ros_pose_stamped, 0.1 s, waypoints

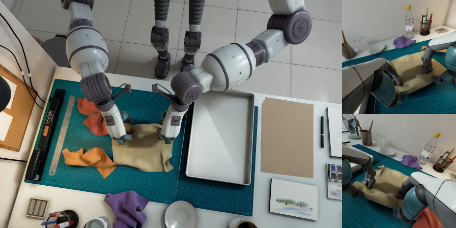R 704 -112 34, -17 27 -95, 98 13 -14, 25, tips 22 35 152, 30 78 153, 6 83 154. L 686 17 35, -9 -30 -95, -98 -13 14, 20, tips 22 -37 152, 30 -76 153, 6 -78 153. Base. Camera 924 78 1038, -29 -3 -96, -14 99 1
right_pose: {position: {x: 0.7044, y: -0.1121, z: 0.0340}, orientation: {x: -0.657, y: -0.736, z: -0.045, w: 0.154}}
right_gripper: {position: 0.0253}
right_thumb: {thumb_x: 0.0218, thumb_y: 0.0347, thumb_z: 0.1523}
right_index: {index_x: 0.0296, index_y: 0.0782, index_z: 0.1535}
right_middle: {middle_x: 0.0061, middle_y: 0.0827, middle_z: 0.1537}
left_pose: {position: {x: 0.6860, y: 0.0169, z: 0.0350}, orientation: {x: 0.750, y: -0.642, z: 0.063, w: 0.148}}
left_gripper: {position: 0.0202}
left_thumb: {thumb_x: 0.0218, thumb_y: -0.0365, thumb_z: 0.1523}
left_index: {index_x: 0.0296, index_y: -0.0759, index_z: 0.1535}
left_middle: {middle_x: 0.0060, middle_y: -0.0783, middle_z: 0.1531}
base: {forward: 0.0000, left: 0.0000, turn_left: 0.000}

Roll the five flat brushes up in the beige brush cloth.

right_pose: {position: {x: 0.7084, y: -0.1115, z: 0.0360}, orientation: {x: -0.660, y: -0.715, z: 0.039, w: 0.226}}
right_gripper: {position: 0.0105}
right_thumb: {thumb_x: 0.0218, thumb_y: 0.0376, thumb_z: 0.1515}
right_index: {index_x: 0.0296, index_y: 0.0772, index_z: 0.1535}
right_middle: {middle_x: 0.0061, middle_y: 0.0792, middle_z: 0.1539}
left_pose: {position: {x: 0.6900, y: 0.0175, z: 0.0370}, orientation: {x: 0.751, y: -0.620, z: -0.014, w: 0.229}}
left_gripper: {position: 0.0052}
left_thumb: {thumb_x: 0.0216, thumb_y: -0.0398, thumb_z: 0.1519}
left_index: {index_x: 0.0296, index_y: -0.0750, index_z: 0.1535}
left_middle: {middle_x: 0.0060, middle_y: -0.0783, middle_z: 0.1533}
base: {forward: -0.0001, left: 0.0001, turn_left: 0.000}
